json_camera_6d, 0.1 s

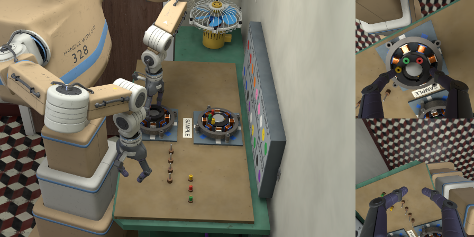R -134 170 1407, -3 75 66, -90 -30 30, 30, tips 0 -23 146, 0 23 146. L -87 -34 1752, -3 75 66, 40 -60 70, 71, tips 0 40 146, 0 -48 147. Base. Camera 2049, 3 -75 -66
{"right": {"position": [-0.134, 0.170, 1.407], "rotation": [-0.425, 0.592, -0.684, -0.905, -0.303, 0.300], "gripper": 0.030, "thumb": [0.000, -0.023, 0.146], "index": [0.000, 0.023, 0.146]}, "left": {"position": [-0.087, -0.034, 1.752], "rotation": [-0.915, -0.287, 0.283, 0.402, -0.596, 0.696], "gripper": 0.071, "thumb": [0.000, 0.040, 0.146], "index": [0.000, -0.048, 0.147]}, "base": [0.000, 0.000, 0.000]}

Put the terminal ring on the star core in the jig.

{"right": {"position": [-0.134, 0.170, 1.407], "rotation": [-0.425, 0.592, -0.685, -0.905, -0.303, 0.300], "gripper": 0.030, "thumb": [0.000, -0.024, 0.146], "index": [0.000, 0.024, 0.147]}, "left": {"position": [-0.087, -0.034, 1.753], "rotation": [-0.915, -0.287, 0.283, 0.402, -0.596, 0.696], "gripper": 0.057, "thumb": [0.000, 0.032, 0.146], "index": [0.000, -0.034, 0.146]}, "base": [0.000, 0.000, 0.000]}
